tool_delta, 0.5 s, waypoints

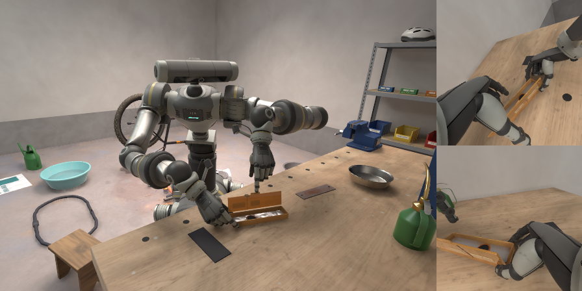R 52 430 589, 70 68 21, 27 2 -96, 26, tips 13 15 104, 13 69 105, 5 38 52, -9 36 47, -19 35 43. L 117 349 660, -9 100 3, -6 -4 100, 53, tips 13 6 104, 13 -82 105, 5 -37 62, -8 -33 55, -18 -33 50. Camera 444, 1 34 94, 100 -2 0

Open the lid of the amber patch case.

R499500501500500501508t500493500i500506500m500500502r500500502l500500502 L508478498502492559475t500482486i501513486m500500500r500500500l500500500
